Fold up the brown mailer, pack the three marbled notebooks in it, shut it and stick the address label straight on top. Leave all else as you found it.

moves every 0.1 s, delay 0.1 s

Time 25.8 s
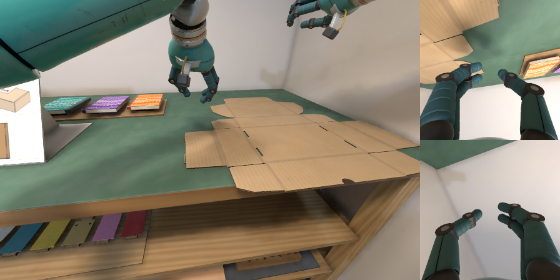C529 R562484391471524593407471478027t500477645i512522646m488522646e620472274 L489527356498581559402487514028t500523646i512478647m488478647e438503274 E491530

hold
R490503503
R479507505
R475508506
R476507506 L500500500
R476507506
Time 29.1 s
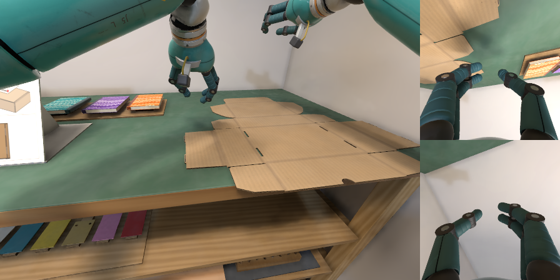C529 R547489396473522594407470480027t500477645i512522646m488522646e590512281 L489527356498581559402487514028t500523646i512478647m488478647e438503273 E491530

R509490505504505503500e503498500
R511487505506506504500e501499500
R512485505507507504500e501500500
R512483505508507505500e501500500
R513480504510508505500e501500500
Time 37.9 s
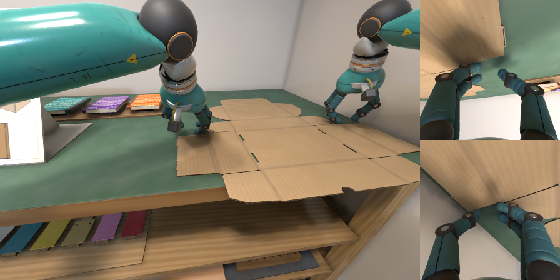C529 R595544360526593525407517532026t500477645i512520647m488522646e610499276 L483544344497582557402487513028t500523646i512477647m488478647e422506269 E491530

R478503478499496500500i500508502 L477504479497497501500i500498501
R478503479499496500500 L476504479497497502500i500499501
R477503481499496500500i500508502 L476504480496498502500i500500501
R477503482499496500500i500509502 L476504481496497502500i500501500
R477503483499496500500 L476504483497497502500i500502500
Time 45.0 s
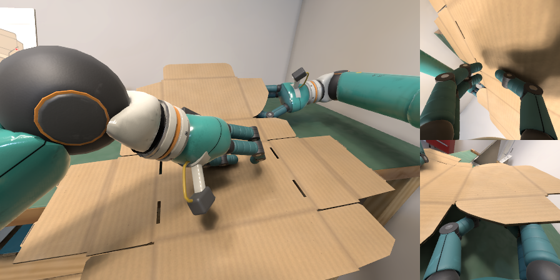C529 R527534357403524493481446582014t500484645i512516646m488515647e580510287 L512543309564557551424558530021t500516643i512478646m488478647e422539235 E491530

R504491475510484499500 Lt500510503
R504493477511485499500t500499501 Lt500513504
R503495480512487499500e503505496 Lt500514504
R503496484514489499500i500498500 Lt500516505
R503498486516491500500 Lt500517505
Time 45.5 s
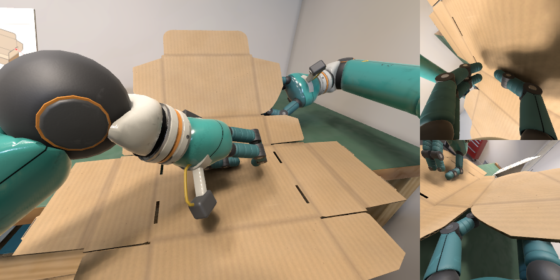C529 R529530345408529475462431561015t500484646i512517647m488515647e582511285 L513544309564557551424558529021t500517644i512478646m488478647e422539235 E491530

R503499487517492500500 Lt500518504
R503499486517492500500i500495499 Lt500517503
R502500485516491500500e513504492
R502503485515490500500i500494499e513503493 Lt500514503
R502503485515490500500e513502494
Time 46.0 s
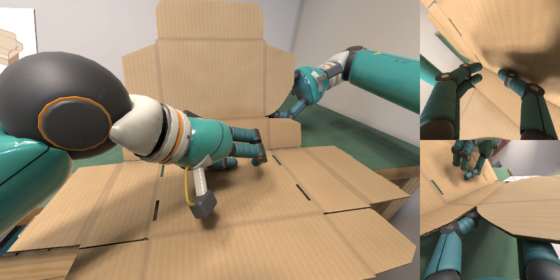C529 R530530339411537471455418535015t500483646i512517647m488515647e588514281 L513544309564557551424558530028t500523645i512478646m488478647e422539235 E491530

R502503484515490500500i500494498e514502493
R502503485516490499500e513502492
R501505485516491497500 Lt500513502
R501506485516492496500
R501505488514494496500
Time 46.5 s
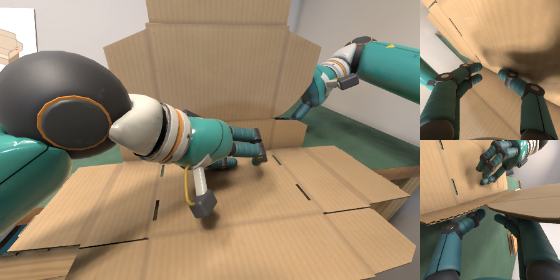C529 R531532330419549469448414498014t500483646i512514647m488515647e595516276 L513543309564557551424558530028t500524646i512478646m488478647e422539235 E491530

R500503498502499499500 Lt500512502
R500500509489504503500
R499498515484507504500
R499496516483508504500i500499499
R498495516483510502500
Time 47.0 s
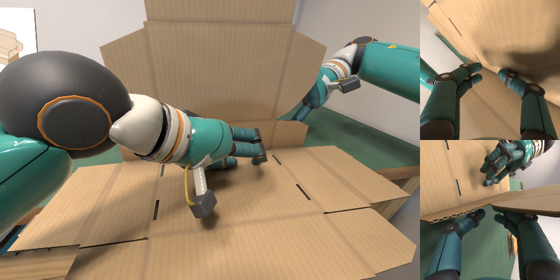C529 R531532333416544468451414511013t500483646i512511646m488515647e592514279 L513544309564557551424558530028t500523645i512478646m488478647e422539235 E491530

R498496516484511500500i500502500 Lt500512502
R498497516484511500500i500503501 Lt500511502
R498498516484511500500i500503501
R497499515484510500500i500503501
R497501514483509500500i500503501
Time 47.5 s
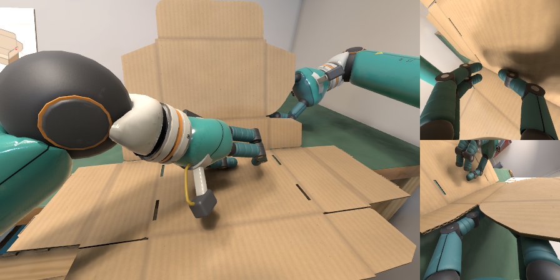C529 R530530341410533473457422545013t500483646i512513646m488515647e588511283 L513544309564557551424558530028t500523645i512478646m488478647e422539235 E491530

R497503514483508500500 Lt500510502
R496503516483509500500i500502501 L498502499
R495506520485512501500 L496489491498499498500
R495508521488513501500 L495476481497498495500t500509501e495502494
R497505514493509500500i500499500 L492476472495496490500t500499500e493507481
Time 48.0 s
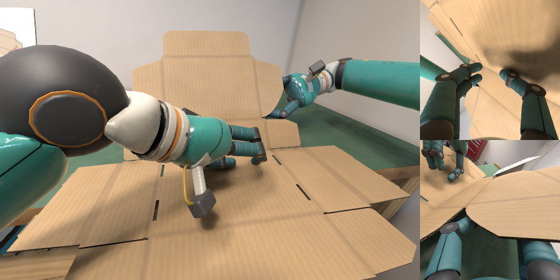C529 R528532350405525481470439573015t500483646i512516647m488515647e582507287 L512540306565557551425560528035t500531647i512478646m488478647e421540234 E491530

R499502505498504500500 L489486466492494485500t500493499e493513464
L487494464491494483500t500492499e493515452
L487496463492494483500e495514447
L487496464492494484500t500497499e505515440
L488497464492494484500e512513435
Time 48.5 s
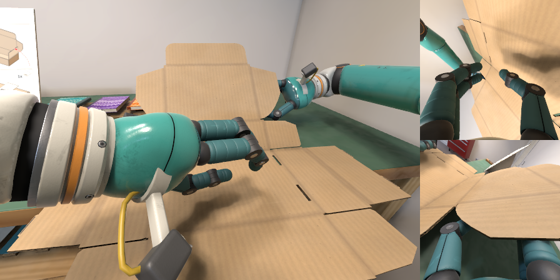C529 R527533353404524486474442577014t500483646i512515647m488515647e582508287 L506534288573545551443581511029t500524646i512478646m488478647e419547208 E491530

R500500500 L491499464493493483500e518508428
L494504464494493483500e517500423
L501515464497493482500e511490421
L510524465501493482500e501482428
L514530466503493483500e491479443
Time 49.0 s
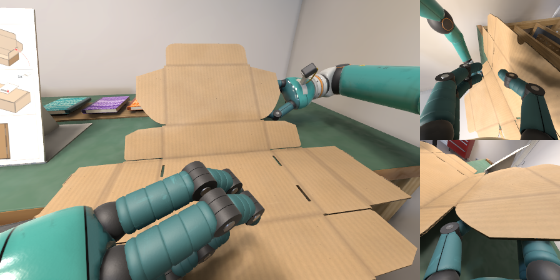C529 R527533353404524486474442577014t500483646i512515647m488515647e582508287 L504537269578525557471596497028t500523645i512478646m488478647e425545169 E491530

L515529468503493484500e478481467
L508521480501494489500e479488488
L502509493e489496498
Le497500501
hold
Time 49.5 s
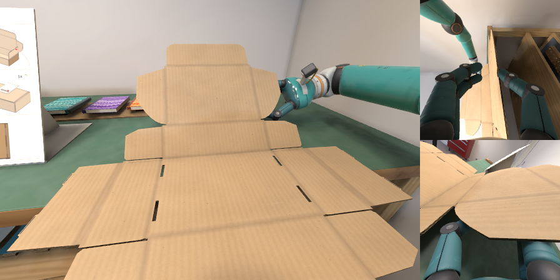C529 R527533353404524486474442577014t500483646i512515647m488515647e582508287 L508546258576509565490599498028t500523645i512478646m488478647e419540160 E491530

hold
L511507508500500496500
L521514516500499493500
L522511522500499494500
L516504523
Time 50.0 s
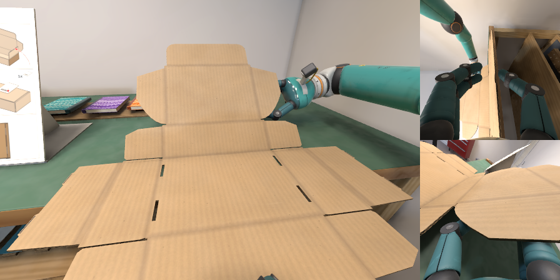C529 R527533353404524486474442577014t500483646i512515647m488515647e582508287 L514550262576504565496600498028t500523645i512478646m488478647e421544170 E491530

L508500515
hold
hold
hold
Lt500496500i500503500m500504500
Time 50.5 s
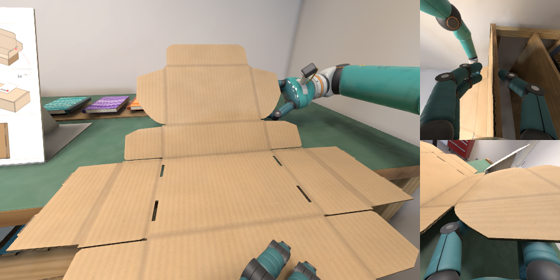C529 R527533353404524486474442577014t500483646i512515647m488515647e582508287 L517550268576503565498600498028t500523645i512478646m488478647e425546172 E491530

Li500504500m500505500
Lt500496500m500505500
Lt500496500i500504500m500505500
Lt500496500i500504500m500505500
Lt500496500i500504500m500505500
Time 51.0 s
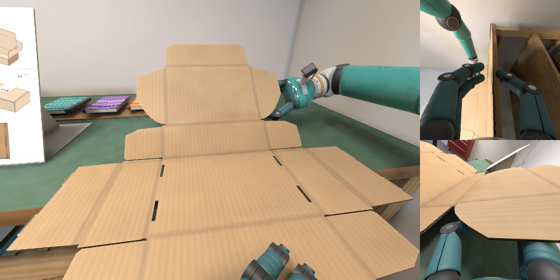C529 R527533353404524486474442577014t500483646i512515647m488515647e582508287 L517550268576503565497600498017t500518645i512483646m488484647e425546172 E491530

Lt500496500i500504500m500505500
Lt500496500i500504500m500505500
Lt500496500i500504500m500505500
Lt500495500i500504500m500505500
Lt500495500i500504500m500505500
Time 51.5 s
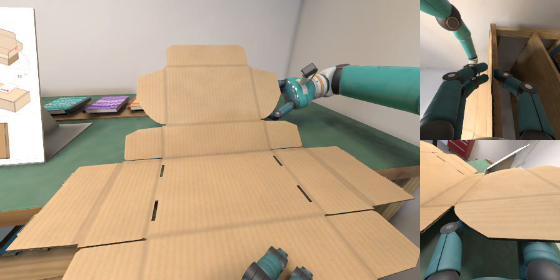C529 R527533353404524486474442577014t500483646i512515647m488515647e582508287 L517550268576503565498600498005t500512645i512489646m488492647e425546172 E491530

Lt500500501i500504500
Lt500501500i500504500m500501499
Lt500498499i500502500m500503499
Lt500486494i500506497m500510496
Lt500476488i500514493m500517492
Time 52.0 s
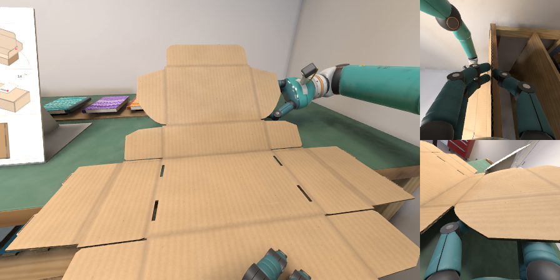C529 R527533353404524486474442577014t500483646i512515647m488515647e582508287 L517550267576503565497600498000t500510646i512493646m488494647e425546172 E491530

Lt500471482i500520488m500523487
hold
Li500520489m500524487
Lt500473483
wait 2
R500500498501499500500
R502502490506495498500
R504505481511491496500
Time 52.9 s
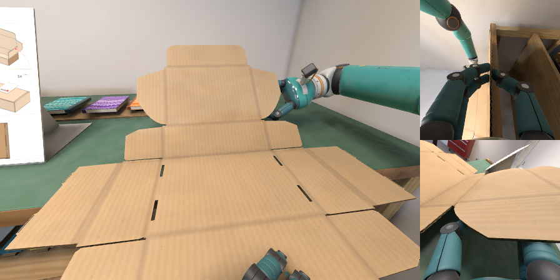C529 R527533351405525483471440574014t500483646i512515647m488515647e583509286 L517550267576503565498600498000t500508645i512494645m488494647e425546172 E491530

R505506476514490495500
R505506475515489495500e514514485
R504505478515490497500
R502505481515490499500
R501504484516491501500
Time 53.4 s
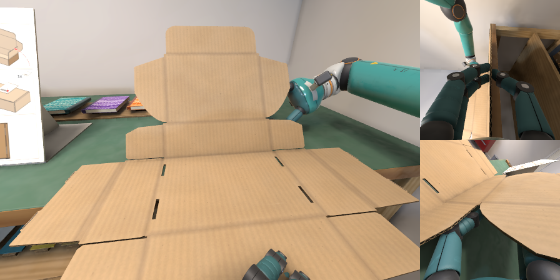C529 R530537339411538475455425548014t500483646i512515647m488515647e590515279 L517550267576503565498600498000t500508645i512494645m488494647e424546172 E491530

R500503486516491502500
R500501488516492503500i500501500
R499499489516492503500i500501499
R499497490516491503500i500500499
R499497490516491503500
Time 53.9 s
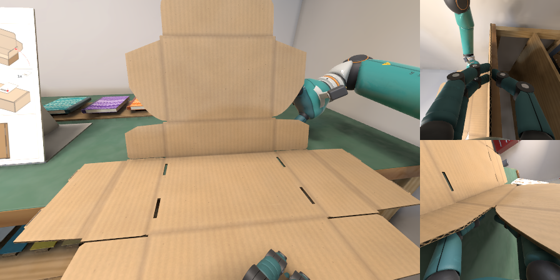C529 R529537333413541474453414520015t500483646i512516647m488515647e594518275 L517550267576503565498600498000t500508645i512494645m488495647e424546172 E491530

R500497490516491503500
R500497489516491503500i500498500
R500498489517492502500
R500499489517493500500i500497500e505506490
R500499489517493499500e505506491
